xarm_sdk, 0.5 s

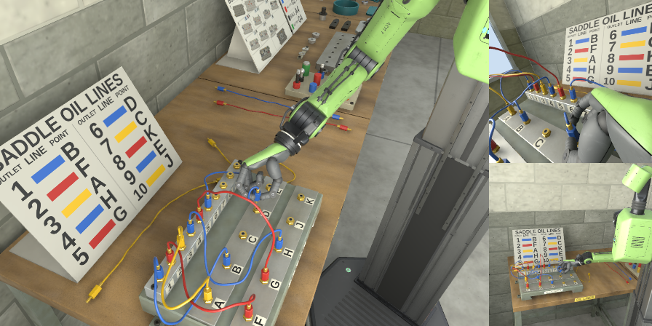R 425 -257 96, 54 48 -68, 67 -75 0, 2, tips 15 34 107, 22 56 108, 7 45 62, -10 43 55. Base. Camera 855 127 706, -54 -53 -65, -72 70 3
arm.set_servo_cartesian([425.1, -256.8, 96.3, 179.9, -46.8, 41.8])
arm.set_gripper_position(15)
arm.move_thumb(15.5, 34.0, 106.6)
arm.move_index(21.6, 56.4, 108.3)
arm.move_middle(6.7, 45.0, 62.0)
arm.move_ring(-10.0, 43.1, 55.0)
base.move(0.0, 0.0, 0.0)

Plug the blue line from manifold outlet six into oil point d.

arm.set_servo_cartesian([426.4, -253.6, 90.4, 184.8, -50.3, 35.6])
arm.set_gripper_position(0)
arm.move_thumb(18.5, 44.1, 101.5)
arm.move_index(20.9, 46.5, 103.0)
arm.move_middle(6.7, 45.0, 61.9)
arm.move_ring(-10.0, 43.1, 55.9)
